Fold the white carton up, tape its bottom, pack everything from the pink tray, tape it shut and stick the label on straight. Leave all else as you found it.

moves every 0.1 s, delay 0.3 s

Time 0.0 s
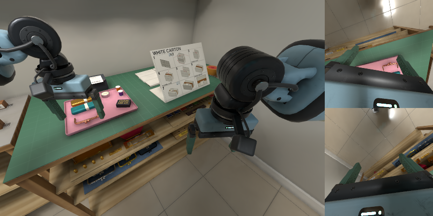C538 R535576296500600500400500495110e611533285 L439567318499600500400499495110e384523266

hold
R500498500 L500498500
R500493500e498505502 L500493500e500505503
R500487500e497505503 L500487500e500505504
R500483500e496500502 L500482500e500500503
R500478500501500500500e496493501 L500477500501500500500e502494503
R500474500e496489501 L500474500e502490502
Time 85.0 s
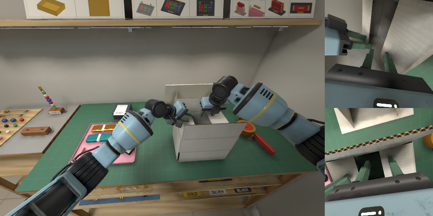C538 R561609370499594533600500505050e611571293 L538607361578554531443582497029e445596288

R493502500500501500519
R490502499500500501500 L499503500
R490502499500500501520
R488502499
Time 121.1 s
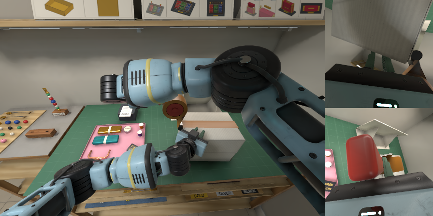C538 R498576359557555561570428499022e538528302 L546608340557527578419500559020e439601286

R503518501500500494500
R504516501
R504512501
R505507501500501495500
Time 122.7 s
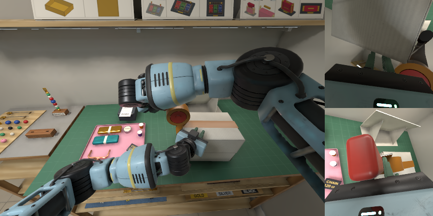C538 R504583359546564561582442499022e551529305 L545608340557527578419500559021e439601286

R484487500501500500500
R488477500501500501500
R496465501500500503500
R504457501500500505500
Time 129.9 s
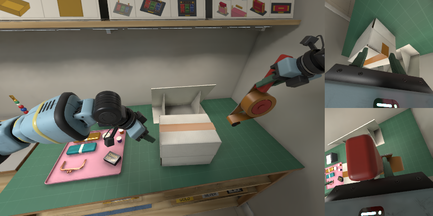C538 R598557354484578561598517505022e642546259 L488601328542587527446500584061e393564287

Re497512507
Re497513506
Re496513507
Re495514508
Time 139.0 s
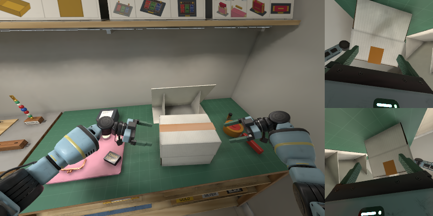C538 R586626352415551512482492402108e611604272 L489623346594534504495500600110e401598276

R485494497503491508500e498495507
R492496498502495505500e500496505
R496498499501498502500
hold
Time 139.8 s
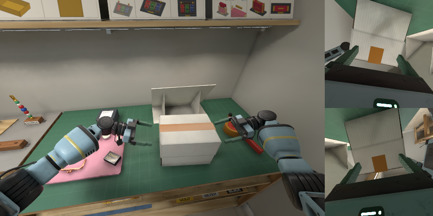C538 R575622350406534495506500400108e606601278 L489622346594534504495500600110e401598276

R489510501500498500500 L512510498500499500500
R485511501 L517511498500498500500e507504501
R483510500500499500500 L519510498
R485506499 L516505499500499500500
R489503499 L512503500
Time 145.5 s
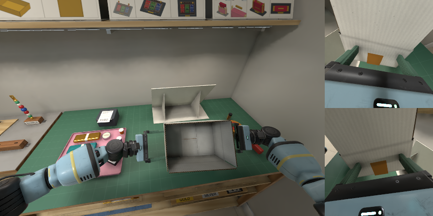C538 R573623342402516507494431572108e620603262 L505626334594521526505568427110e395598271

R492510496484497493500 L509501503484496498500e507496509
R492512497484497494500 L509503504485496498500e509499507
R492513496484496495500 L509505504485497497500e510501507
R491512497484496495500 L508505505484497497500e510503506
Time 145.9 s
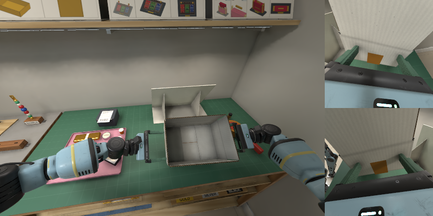C538 R573625342403523506493449585109e621600263 L505627333593527523507551414110e394591277

R491514497484496495500 L508508504483496498500e511505505
R491514497485496496500 L509509504484496498500
R491520497485496497500e486496519 L508515504485497497500
R491524498486496497500e483498521 L508520504486497497500
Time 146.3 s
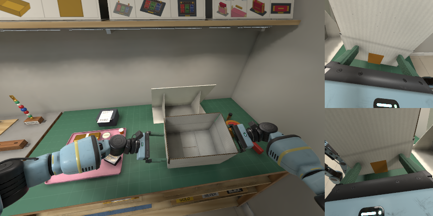C538 R574630342405531500492475596109e620598267 L505631333593533516508526404110e397590279

R491519498491496498500 L508516504491497498500e514515498
R491513497 L508511503e510513497
R491506498 L509505499e507507499
Le505504501
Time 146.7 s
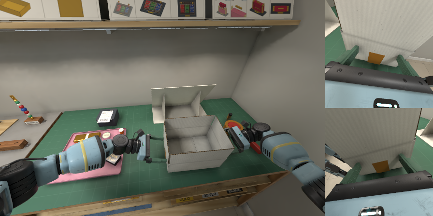C538 R574637343406534492490497599108e615597274 L505639334593535510509503400110e401593280

hold
hold
R491501500 L509502499
R492503500 L508503499
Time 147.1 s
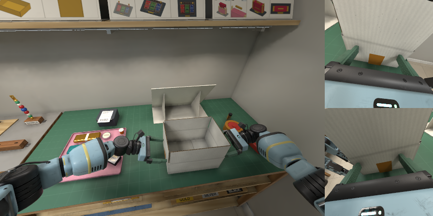C538 R574641342407535489488500599108e613597276 L505641335593535511511500401110e403596279

R495502500 L505502499
R501499500 L500500498
R510495501 L490495498
R519494502 L481494498
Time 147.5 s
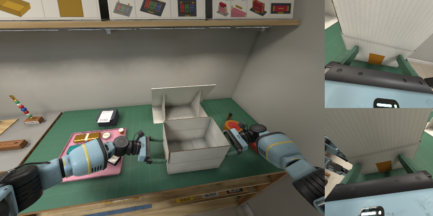C538 R574641342407535489488500599108e612597277 L505642335593535511511500401110e403596278

R518495502 L482495498
R512497502 L488498498
L494499499
hold
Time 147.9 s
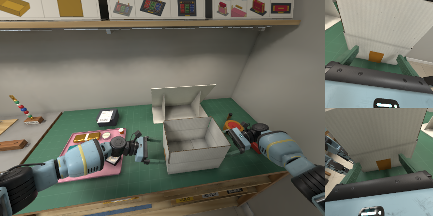C538 R578640343407534488487500599108e612596279 L501640334593535511512500401110e399595277

hold
R502498500500500497500 L498497500500500502500
R503495500501500494496 L497493500499500506500
R505490500502500489500 L495488499499500511500
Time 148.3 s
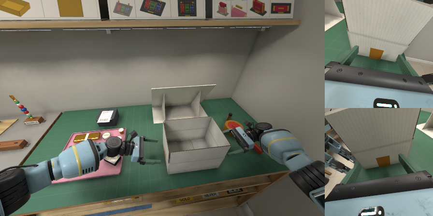C538 R581639343407534488487500599108e611594281 L498640334593535511512500401110e397595275

R507487500502500485496 L493485498498500515500e491449521
R508484500502501482500 L491482498498500517500
R509484501502501481495 L490481499498501519500
R509484501502500481500 L489481498497501519500
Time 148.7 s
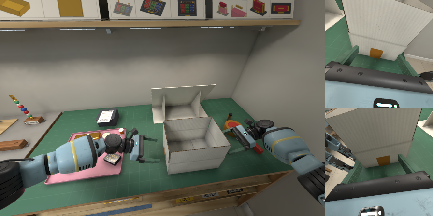C538 R582637343411543488487500599104e616593277 L496637333590543511512500401110e394587278

R509483502503500482496 L489480498498501519500
R509483501504498482500 L488481497499503518500
R509485500504496482500 L488482497500505518500
R507487500506493484500 L488486497502509516500
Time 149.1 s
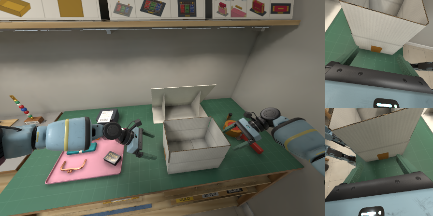C538 R585631344424564490488500599095e625586273 L492630333577563509512500401110e394560288

R505490500507489486500e504487504 L489488496504513512500
R503492500506487487500 L491491495504516510500
R503492500506487488500 L491492496505516509500
R503492500507487488500 L491492497505516508500e504489500
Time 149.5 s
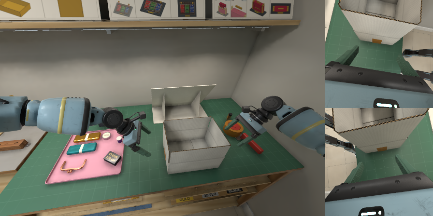C538 R589623344447585493481497598091e629579272 L486621332556583505504504400110e399541291

R504493499507487488500 L492493495505517507500e504490500
R504492500507487488500 L492493496505516507500
R503492501506486488500 L491493496505516508500
R502492501506486489500 L491493496505516508500
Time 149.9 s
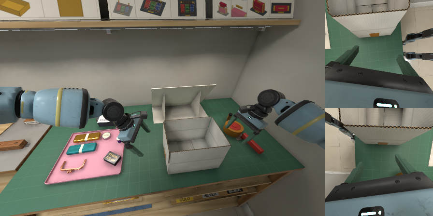C538 R591619344466594493461493592091e629575273 L482617330544590499479509403110e400536291

R502492501507487489500 L491493496505516508500
R504492501507487488500 L491493497505516508500
R503492501506487488497 L491493497505516508500
R503492502506486489500 L490493497505516508500
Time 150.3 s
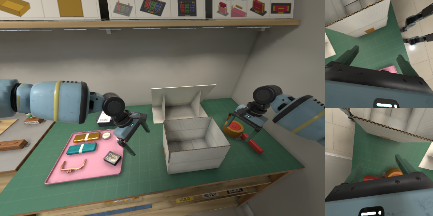C538 R592616344485599498442493581091e630572275 L478614328533594497454513412110e401532290

R502491503505484491492 L490493497505516508500e504487498
R502490504503483494500 L491492497505516508500e505486498
R502491506500482497492 L491493497505516508500e504489498
R501490508499481499500 L491493498505517508500
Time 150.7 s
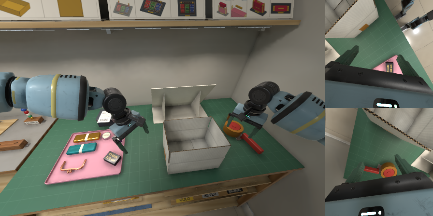C538 R594612345502600507425497567088e630570275 L473611327520598497432512428110e402528290

R500491508498481501493 L490492498505517507500
R501491507497481501500 L488493498504516507500
R501491507497481501492 L486494500504516506500
R501491508498482501500 L483495501503517505500
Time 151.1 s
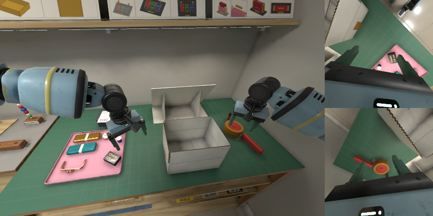C538 R594608347506599510410501543074e629568277 L469607326508600502415508448110e404522289

R500491508498482501494 L479496503503518504500e488498492
R500491507498482500500 L476497504502518503500e485498490
R501492506498483500497 L474498505501519502500e482501489
R501495505498487500500 L472499505500519501500
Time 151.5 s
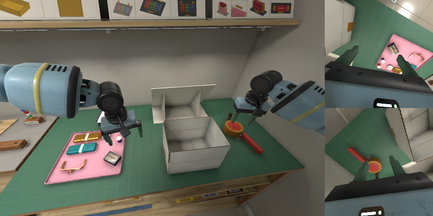C538 R595604351502600507401501516059e627567279 L463605325500600506404502472110e401520287

R500496504499492500500 L471498506500518500500
R500498501 L471499507500518500500
L471499506499519501500
R501500500500500500500 L471499506499519501500
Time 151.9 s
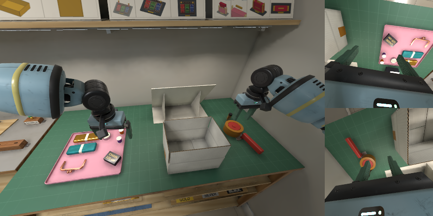C538 R595601353500600504400500491050e625565283 L452604327499600508400499501110e393521282

L471499506500518501500e485503487
L471499506500518501500
L471498506500519501500
L471500506500519500500
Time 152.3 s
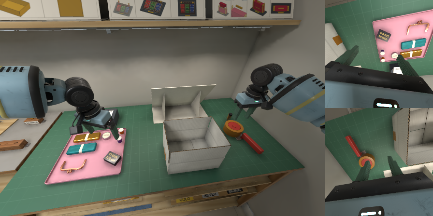C538 R595600354500600504401500488050e625564283 L439603330501600507404499530110e384525276

L471499506500518500500
L471499506499518501500
L471499506500519501500
L471499506500519501500e493503492
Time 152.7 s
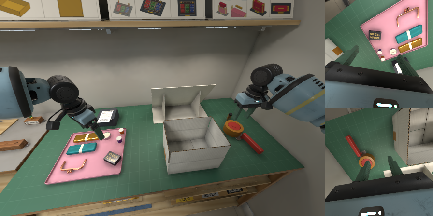C538 R595600354500600504401500488050e625564283 L426603333503600506417499555110e378528271

L471499506500518501500e495502494
L471499506500518501500e495504495
L470499506499519501500e496505496
L470499506500519501500e496505496
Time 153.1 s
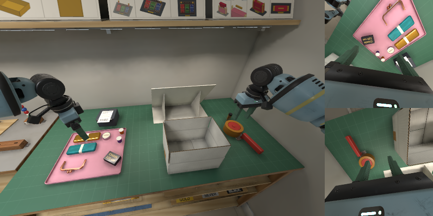C538 R595600354500600504401500488050e625564283 L413602335504600504436499577110e374531267

L471499506500519501500e497504497
L472500505499518501500e498505499
L475498505500516500500e499503500
L481499504500512500500
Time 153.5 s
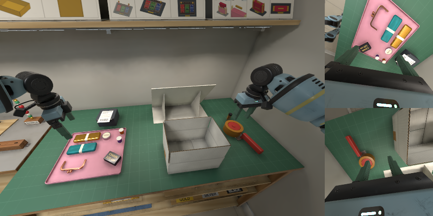C538 R595600354500600504401500488050e625564283 L400602338504600502460499592110e372533265

L487500502500508501500
L494501501500504501500
hold
hold
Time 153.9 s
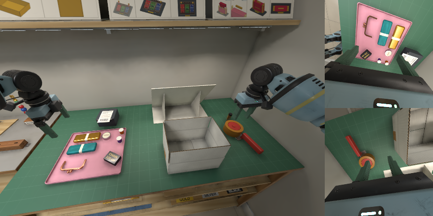C538 R595600354500600504401500488050e625564283 L389601340504600500483500599110e372535265

hold
B500500499
B500497491
B500493477
B501487460
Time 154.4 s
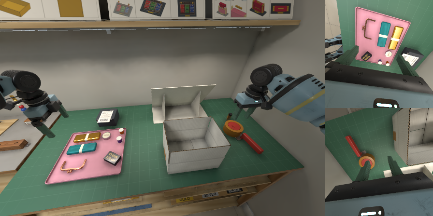C538 R595600354500600504401500488050e625564283 L388601340504600500487500599110e372535265

B501483447
B500480438
B500479434
B500479434
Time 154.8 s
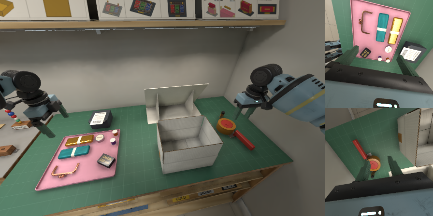C538 R596600354500600504401501488050e625564283 L388602340504600500487500599110e373535266

B500480439
R499500500 B500483448
B501488460
B501493476
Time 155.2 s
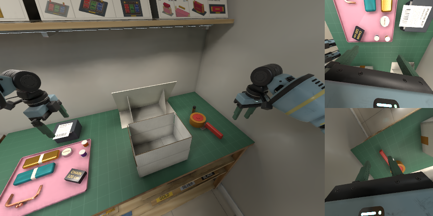C538 R595600354500600504401500488050e625564283 L388601340504600500487500599110e372535265

hold
hold
hold
hold
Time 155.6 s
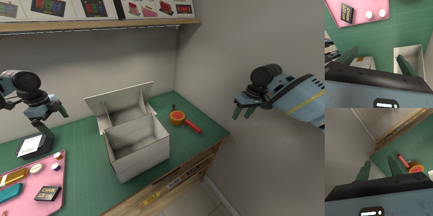C538 R595601354499600504401500488050e624564283 L387601340503600500487500599110e371535265

hold
hold
hold
hold
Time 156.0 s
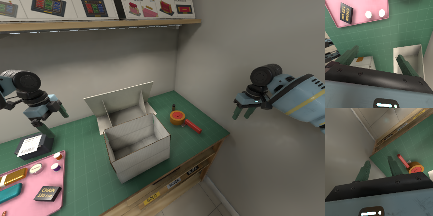C538 R595600354500600504401500488050e625564283 L388602340504600500487500599110e372535265

hold
Le498508500
Le496514498
Le496516498
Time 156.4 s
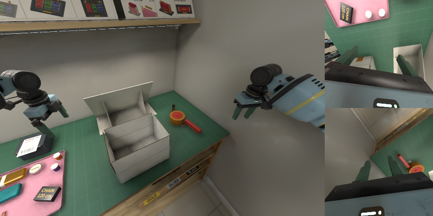C538 R595600354500600504401500488050e625564283 L388601340504600500487500599110e372535265

Le497514499
Le498513499
Le499514501
L500500500e499514500
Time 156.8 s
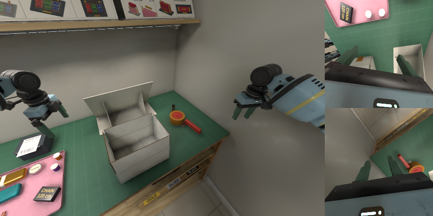C538 R595600354500600503401500488050e625564283 L388601340504600500487500599110e371540265

Le499514500
Le499512500
hold
hold
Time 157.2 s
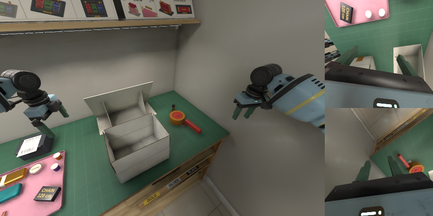C538 R595600354500600504401500488050e624564283 L388602341503600500487500599110e370546265

hold
L495504495500499500500
L489508489500497500494
L479513481500495500500
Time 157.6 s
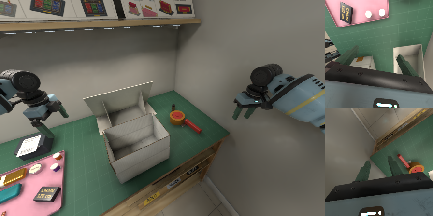C538 R595600354500600504401500488050e625564283 L388601340503600501487500599110e370549265

L472517475500494500494
L468521470499493501500
L467522469500493501495
L466522469500493500500
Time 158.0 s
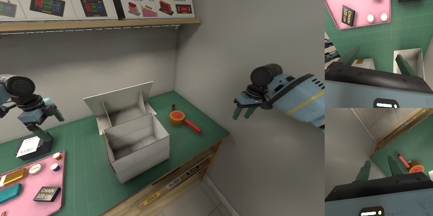C538 R595600354500600504401500488050e625564283 L383605336503600501483500598104e367550259

L466522469500492500495
L467522469500492501500
L466522469499493501495
L466522469499493501500
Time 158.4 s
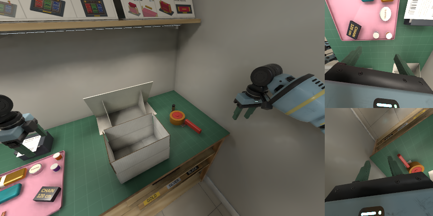C538 R595600354500600504401500488050e625564283 L368614322503600501472500596093e360553245

L466522469500492501495
L467522469500492501500
L467522468500492500495
L467521469500493500500
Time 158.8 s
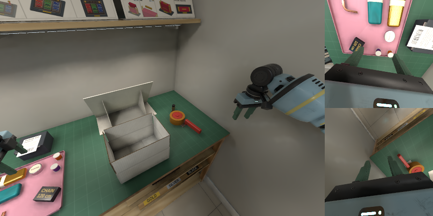C538 R595600354500600504401500488050e625564283 L353624308501600500461500592083e357554233

L470519472500494501500
L478514480500495501500
L486509487500496501500
L493504494
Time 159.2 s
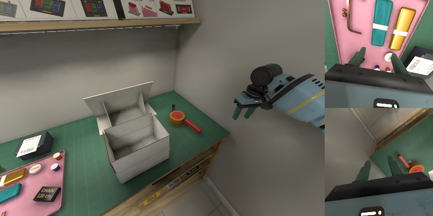C538 R595600354500600504401500488050e625564283 L339634294501600500451500587073e356554224

L498501499500500500497
L500500500500500500497
hold
hold
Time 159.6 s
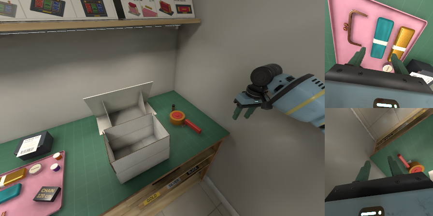C538 R595600354500600504401500488050e625564283 L332638288500600500446500584073e356554221

hold
L501507501
L502516502500501500500
L502526503
L502532503
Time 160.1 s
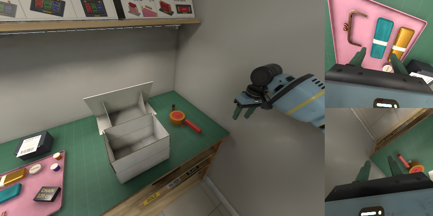C538 R595600354500600504401500488050e625564283 L332638288500600500446500584070e356553221

L502531502
L500525500
L500516499
L500509500
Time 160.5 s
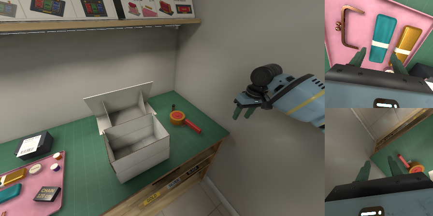C538 R595600354500600504401500488050e625564283 L332647289500600500446500584070e356556226

L500504500
L500502500
hold
L500500500500500500460
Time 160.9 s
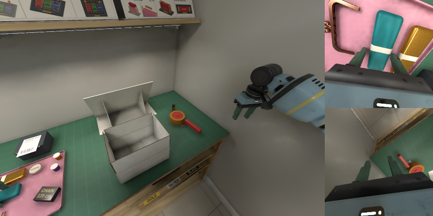C538 R595600354500600504401500488050e625564283 L333657289500600500446500584070e357559229

L500500500500500500460
L500500500500500500460
L500500500500500500490
L500500500500500500490
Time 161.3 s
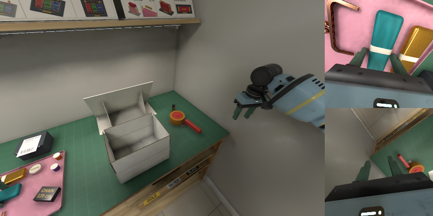C538 R595600354500600504401500488050e625564283 L332657289500600500446500584069e357559229

L500500500500500500490
L500500500500500500490
L500500500500500500490
hold
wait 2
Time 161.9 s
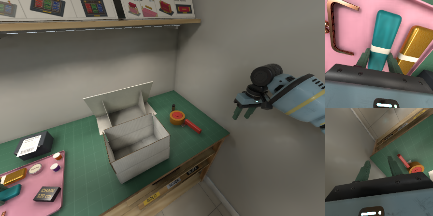C538 R595600354500600504401500488050e625564283 L332657289500600500446500584048e357559229

L500501500500500500490
L500501500500500500490
L500501500500500500490
hold
L500499500
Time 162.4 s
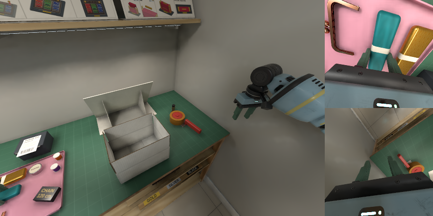C538 R595600354500600504401500488050e625564283 L332657289500600500446500584046e357559229

L500493500
L501483501
L506469502
L514460504500501500500
L528463510
L540470515
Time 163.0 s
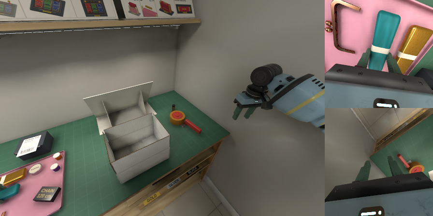C538 R595600354500600504401500488050e625564283 L333653289500600500446500584045e357558227

L545474517499501499500
L546475517
L547475517500501500500
L547475517500502500500
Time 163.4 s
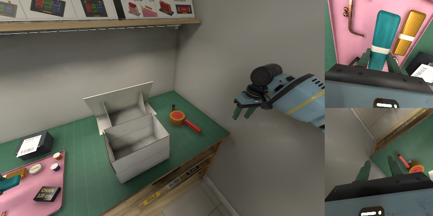C538 R595600354500600504401500488050e625564283 L344638293499600501447499585045e356554222

L546474517e501497517
L546474517e502496520
L546474517500501499500e504497525
L547476516e505499527
